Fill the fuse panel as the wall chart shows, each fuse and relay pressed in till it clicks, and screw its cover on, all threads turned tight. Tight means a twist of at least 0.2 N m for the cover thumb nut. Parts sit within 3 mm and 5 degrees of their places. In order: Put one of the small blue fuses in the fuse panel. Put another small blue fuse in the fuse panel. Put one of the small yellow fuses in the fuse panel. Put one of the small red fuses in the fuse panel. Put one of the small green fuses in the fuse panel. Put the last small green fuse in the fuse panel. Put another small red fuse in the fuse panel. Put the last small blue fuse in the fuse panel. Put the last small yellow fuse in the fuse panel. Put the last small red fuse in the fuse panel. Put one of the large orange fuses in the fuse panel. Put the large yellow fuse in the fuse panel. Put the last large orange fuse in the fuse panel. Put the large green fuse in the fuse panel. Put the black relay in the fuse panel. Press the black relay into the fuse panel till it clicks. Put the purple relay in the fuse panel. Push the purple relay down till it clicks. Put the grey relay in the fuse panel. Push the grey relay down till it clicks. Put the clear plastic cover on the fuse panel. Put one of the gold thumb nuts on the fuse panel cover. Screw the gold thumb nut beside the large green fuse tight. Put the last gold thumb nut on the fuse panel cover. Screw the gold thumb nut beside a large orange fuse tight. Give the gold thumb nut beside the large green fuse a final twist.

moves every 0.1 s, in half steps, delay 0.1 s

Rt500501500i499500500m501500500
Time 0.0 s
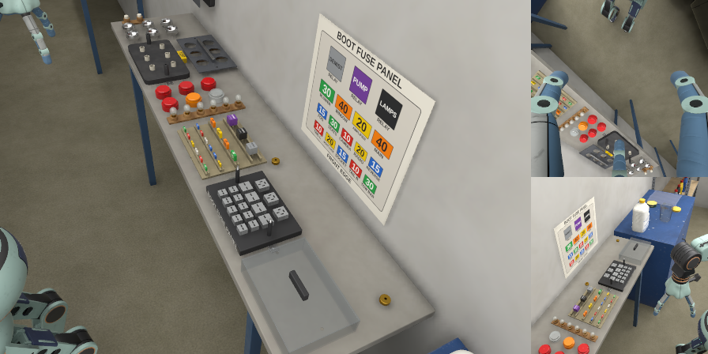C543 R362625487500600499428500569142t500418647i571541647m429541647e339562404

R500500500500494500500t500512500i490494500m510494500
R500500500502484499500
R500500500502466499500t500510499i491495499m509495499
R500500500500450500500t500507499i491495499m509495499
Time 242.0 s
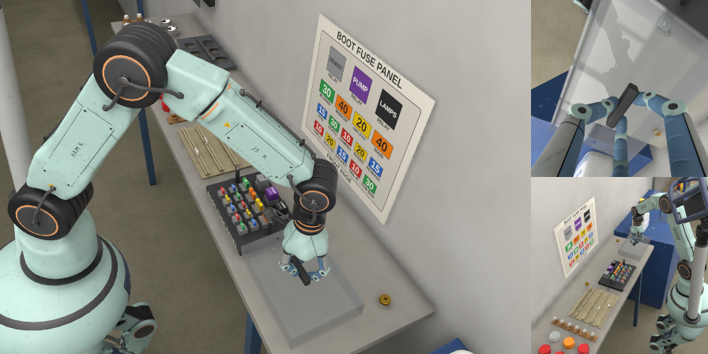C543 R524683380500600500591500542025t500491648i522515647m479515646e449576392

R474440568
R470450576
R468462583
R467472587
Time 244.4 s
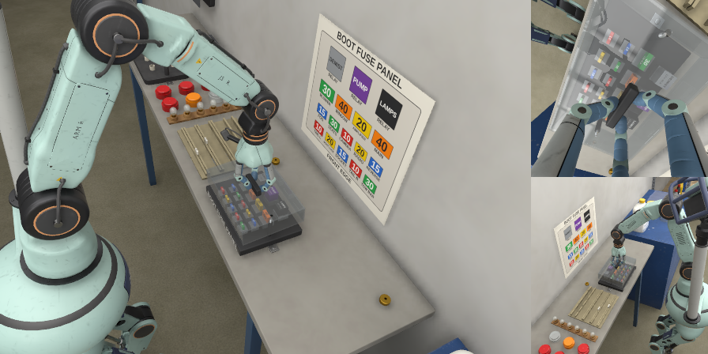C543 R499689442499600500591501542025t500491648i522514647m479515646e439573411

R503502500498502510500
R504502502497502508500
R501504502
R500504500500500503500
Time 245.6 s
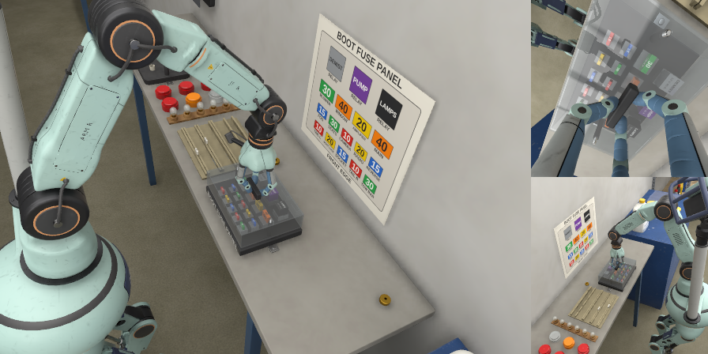C543 R499693443493600498591508541025t500491648i522514647m479515646e444576413

R500508500
R500506500
hold
R500502500
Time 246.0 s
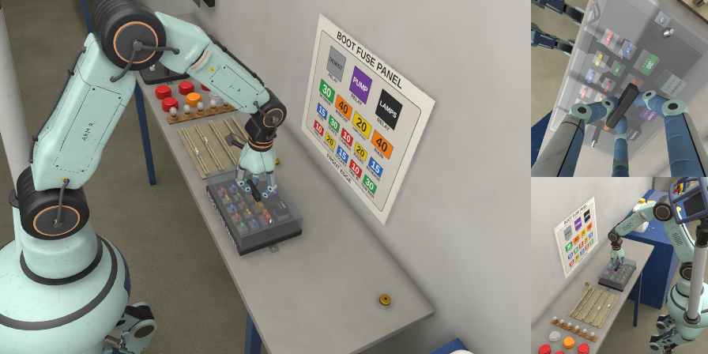C543 R500694443493600498591507541025t500491647i522515647m479516646e445576414

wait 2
Rt500511494i500499500m500499500
R500500500t500499500i499500500m501500500
R500498500t500498500i502501500m498501500
R500496500t500496500i504500500m496500500
R500490500t500484499i510503500m490503500
R500482500t500468498i522510499m477509500
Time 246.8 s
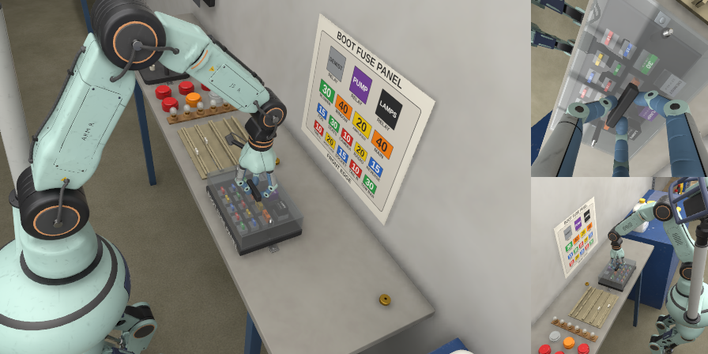C543 R500693443493600498591508541036t500484648i526517647m475518646e444576413

R501468504t500474499i518508499m480508500
R505460515500498500500t500486500i508504500m490504500
R514468538500486500500t500497500i498498500m502499500
R523480560502470499500i493496500m507496500
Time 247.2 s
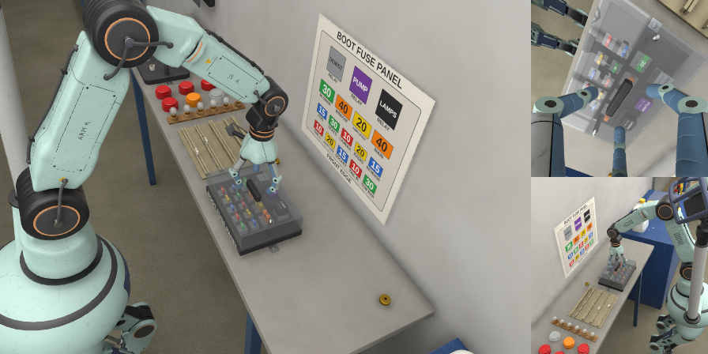C543 R501686446493600498589507545075t500459647i541524647m459524647e442575414

R526490573504450499500t500501500
R527496574506430498500i497498500
R526500573506410498500
R527502574506398498500
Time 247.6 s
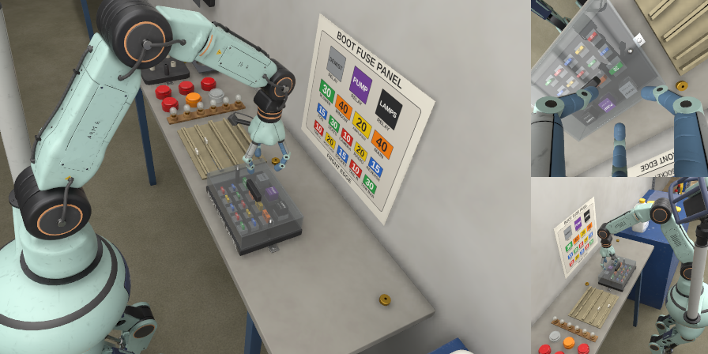C543 R507685464495600498547504588066t500460647i535520647m465521647e447580421

R528506576504392499500
R527512574503390497500
R526518570503390497500
R526524570505390496500
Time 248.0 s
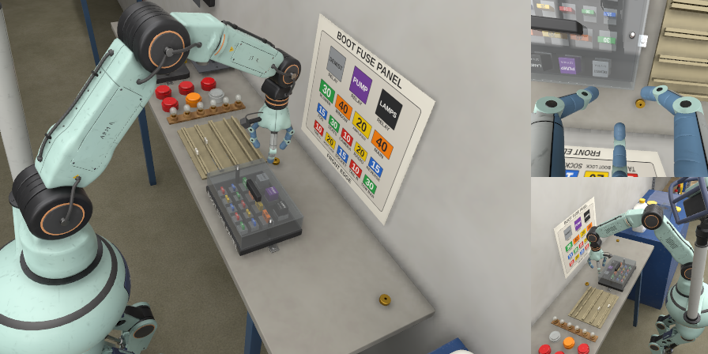C543 R512687478497600498478501597066t500460647i535520647m465521647e453588430

R523534567503394497500
R522542563503402497500
R520550554503420497500
R515556542502438499500
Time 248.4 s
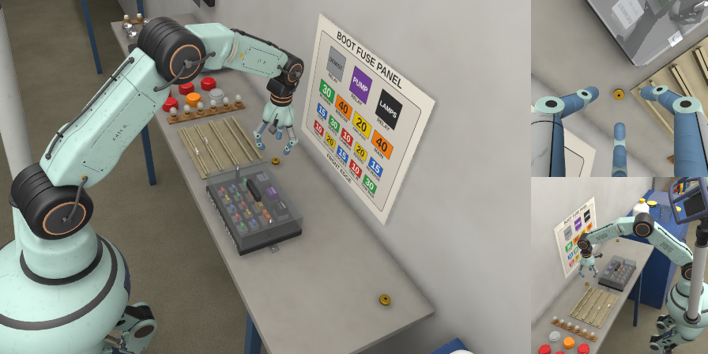C543 R517696492499600499419500558066t500460647i535520647m465521647e458599439

R510552523500462497500
R505542509502482499500
R500528503502492499500
R500514500
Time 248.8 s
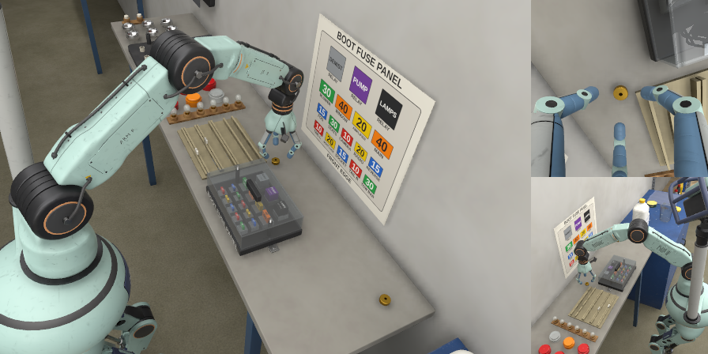C543 R518705496500600500409500542066t500460647i535520647m465521647e461605442

R500506500
hold
hold
R499504498t500512500i490494500m510494500
R499510498
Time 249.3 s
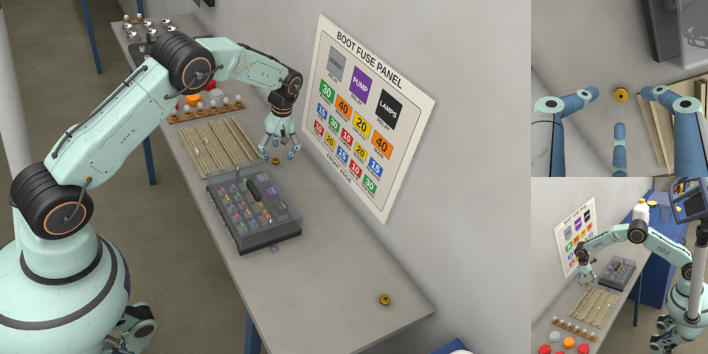C543 R518706496500600500409500542065t500460647i535520647m465521647e461605442

R499518498t500502500i496498500m504498500
R499522498t500505498i494496498m506496498
R499524498t500503500i497498500m503498500
R500522500t500507498i494497498m506496498
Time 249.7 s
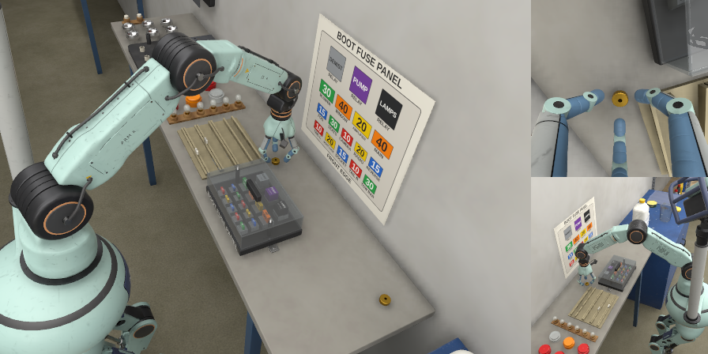C543 R518710495500600500409500542044t500470646i526515646m474515646e462607443

R500516500t500509497i489494496m511494496
R500510500t500502500i498499500m502499500
R500506500t500496502i503502502m497502502
R500504500m494503503
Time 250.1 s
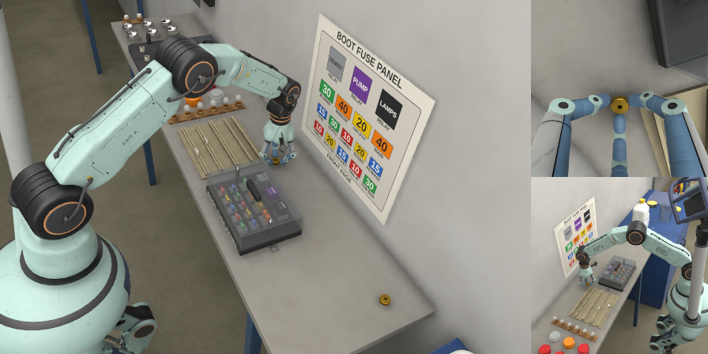C543 R518713495500600500409500542030t500476645i519511645m481511645e462608444

R500502500t500497501
hold
hold
Rt500505500i496498500m505497500
hold
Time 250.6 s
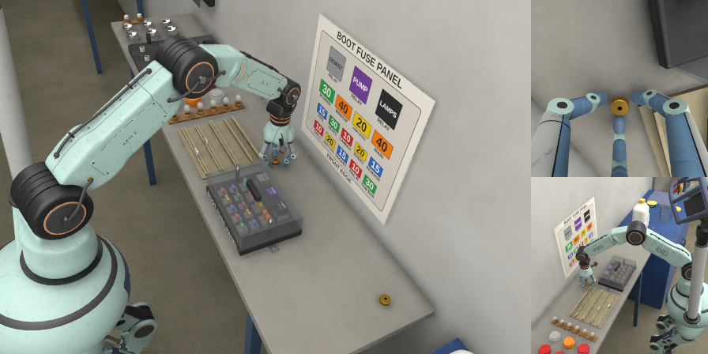C543 R518713495500600500409500542038t500473647i523513646m477513647e462608444

Rt500505500i496498500m505497500
Rt500505500i496497500m505497500
Rt500505500i496498500m505497500
Rt500505500i496497500m505497500
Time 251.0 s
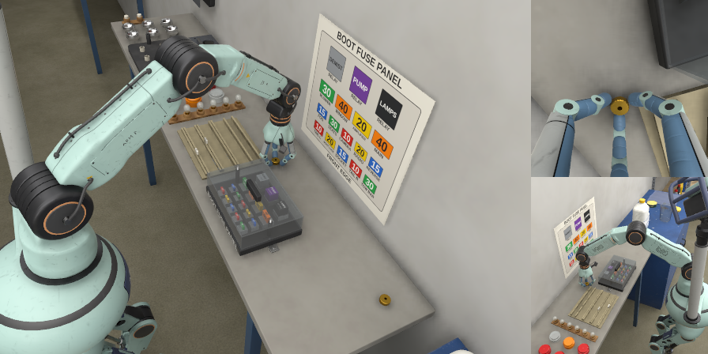C543 R518713495500600500409500542024t500480647i518510646m483510647e462608444

Rt500501500i496498500m501499500
Rt500503499i497498499m505497498
Rt500508496i491495495m511494494
Rt500510495i489493493m514492492
Ri489494494m513493493
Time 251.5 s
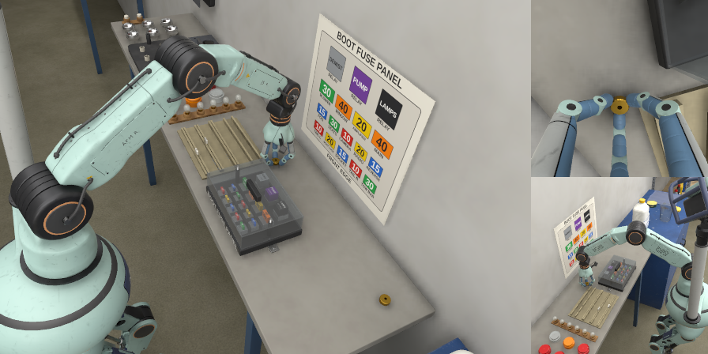C543 R518713495500600500409500542020t500482646i516509646m485509647e462608444

R500492500
R500482500m512493494
R499468498
R497458497500498500500
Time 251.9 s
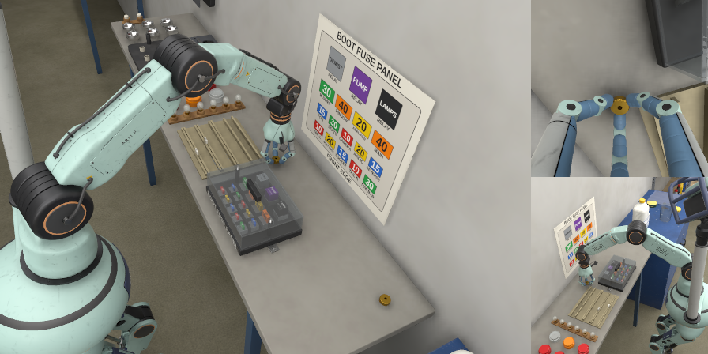C543 R518710495500600500409500542020t500482646i516509646m485509647e462606443

R493450495500492500500
R492450494500486500500
R488452489500480500500t500510496i487494494m513491493
R485454486498476501500t500511495i486493493m515490492
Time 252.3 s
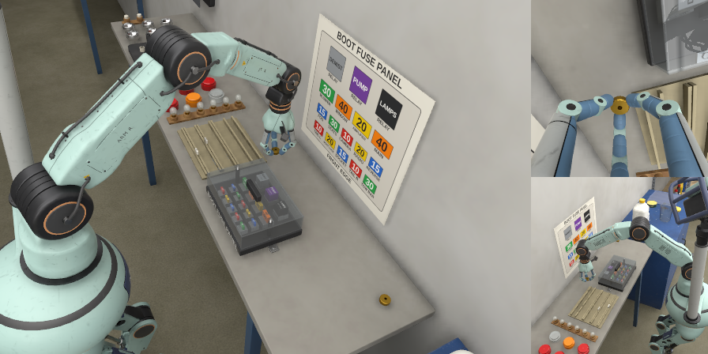C543 R516699493501600500405500533020t500482646i516509646m485509647e458600440

R483458483498472501500t500513494i484492491m516489490
R479460481500468500500i484492492
R475462477500464500500
R471466472498464501500i485492492m517490491
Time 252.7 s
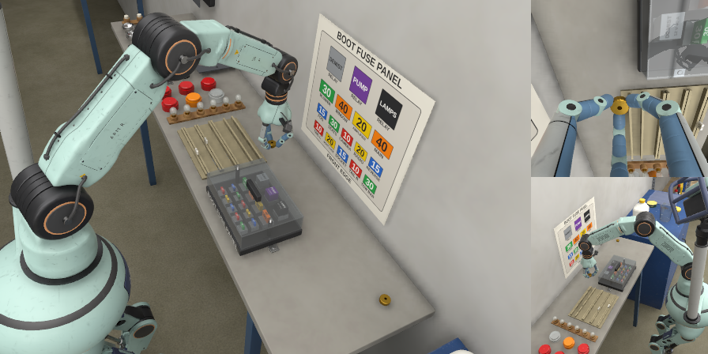C543 R512691489500600500400500510020t500482646i516509646m484508646e453592435

R470472471498466501500t500511495i487494494m514492492
R467478468500466500500t500509496i490495495m512493494
R466488466500464500500
R466494466500466500500
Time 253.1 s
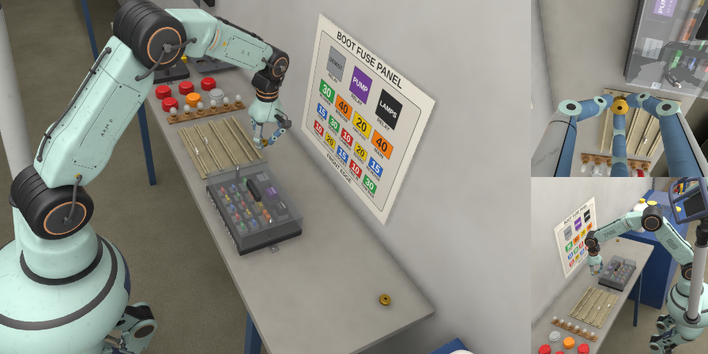C543 R505686482500600500401500483020t500482646i516509646m484509647e448584429

R463496466498466501500
R463498466498466501500
R464502465500468500500
R464504465500474500500
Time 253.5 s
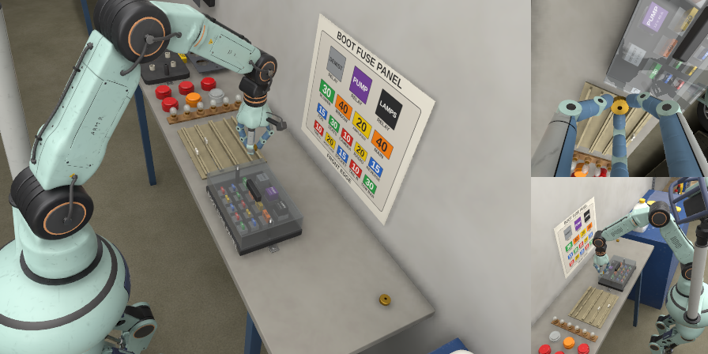C543 R497686475500600500409500459020t500482646i516509646m484509647e442578424

R464506465500480500500
R467510468498484501500
R473516475498490501500
R481522484
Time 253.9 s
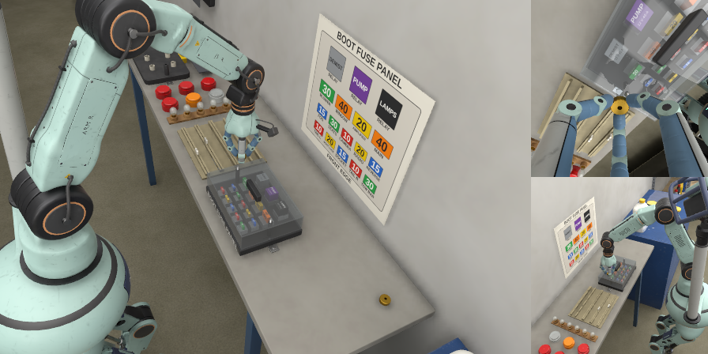C543 R490688468500600500415500448020t500482646i516509646m484509647e438575420

R491518492500498500500
R497512497
R500506500
hold
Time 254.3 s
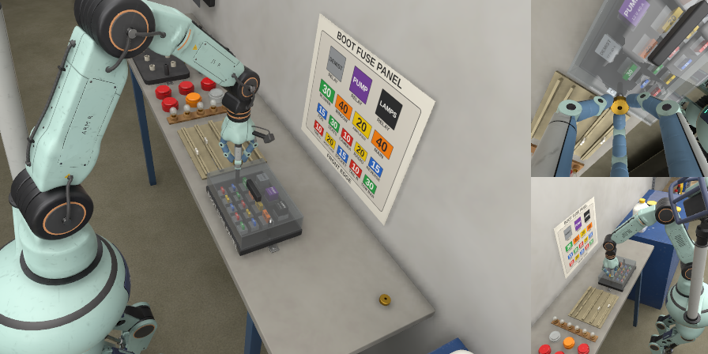C543 R489691467500600500415500447020t500482646i516509646m484509647e438575420

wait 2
R502500499
R502502499
R500504500
R500504500
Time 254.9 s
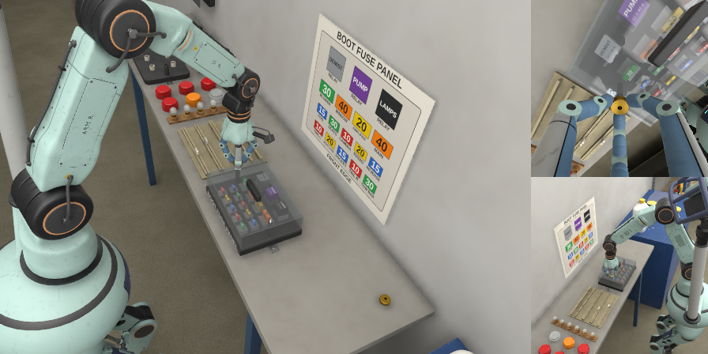C543 R489691466500600500415500447020t500482646i516509646m484509647e438575420

R500506500
R500508500
R500508500
R500506500
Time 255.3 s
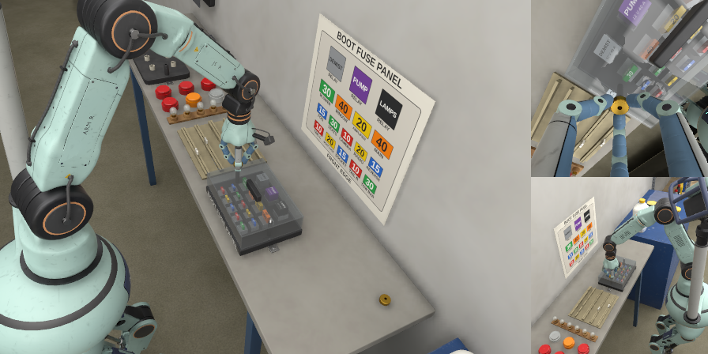C543 R489693466500600500415500447020t500482646i516509646m484509647e439576421

R500504500
R500504500
Ri489494495m513492493
hold
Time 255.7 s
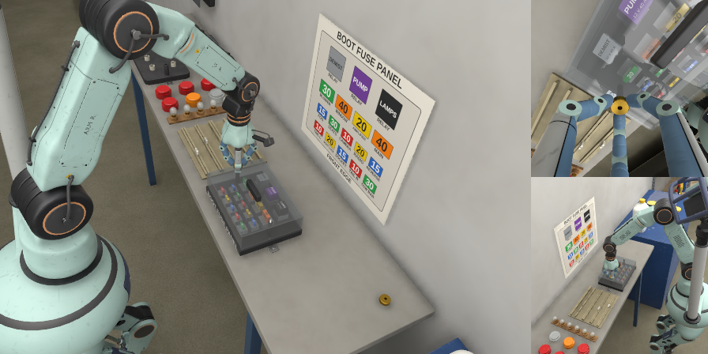C543 R489694466500600500415500447020t500482646i516509646m484509647e439576421

Rt500511495i487493493m514491492
Ri486493493m515491492
R500502500499502498500t500512495m516490491
R500500500500510500500i485493493
R502500499500522500500t500512494i485492492m517490490
R502502499500542500500t500510495i487494493m514491492
R500502500500560500500t500509496i489495494m513492493
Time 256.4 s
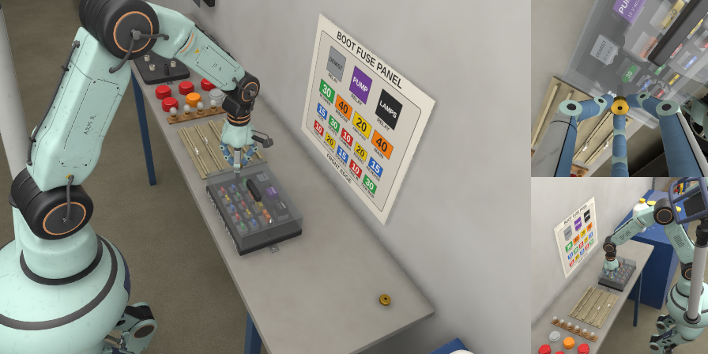C543 R489694466500600500409500458020t500483646i516509646m485509647e439576421

R502500499500582500500t500510495i487494493m514491492
R502500499500598500500t500512495i485493493m516490491
R500500500501608502500i484492492m517489490
R500500500501614502500
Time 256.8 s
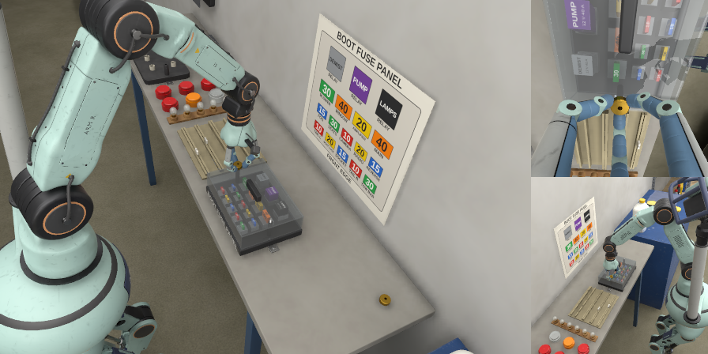C543 R489694466500600500402500521020t500483646i516509646m485509647e439576421

R502500499500612500500t500512494
R500500500500612500500
R500500500500612500500
R502500499501614502500
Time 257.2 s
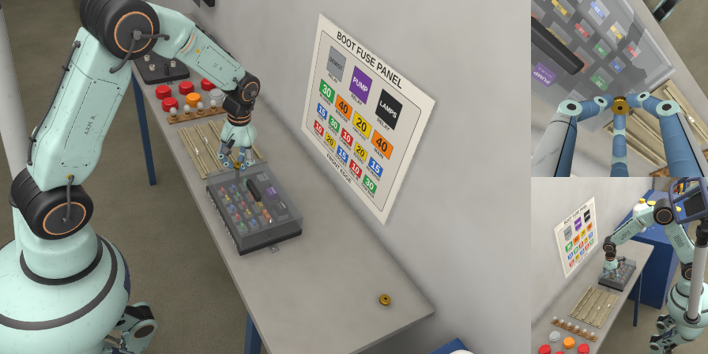C543 R489694466500600500451500587020t500483646i516509646m485509646e440576421

R500500500501614502500
R500500500500614500500
R500500500500614500500
R500500500503614500500
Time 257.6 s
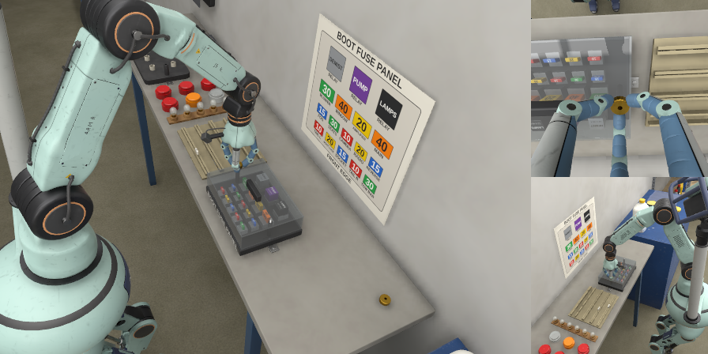C543 R489694466500600499533501594020t500483646i516509646m485509646e440576421

R500500500503614500500
R500500500500612500500
R500500500500614500500
R500500500501614502500
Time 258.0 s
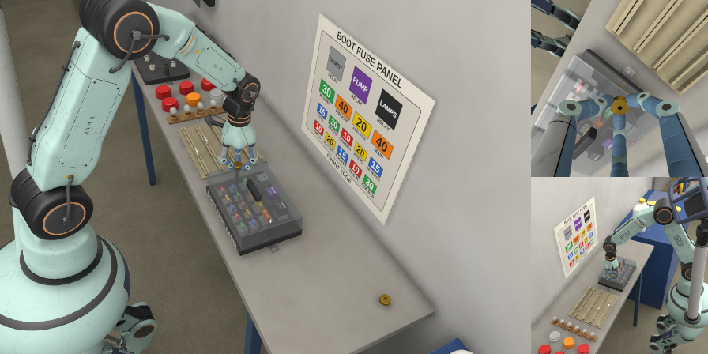C543 R489694466500600500593500537020t500482646i516509646m485509646e439576421

R500500500503612500500
R500500500502612499500
R500500500500614500500i484494492m516490491
R500500500501616502500
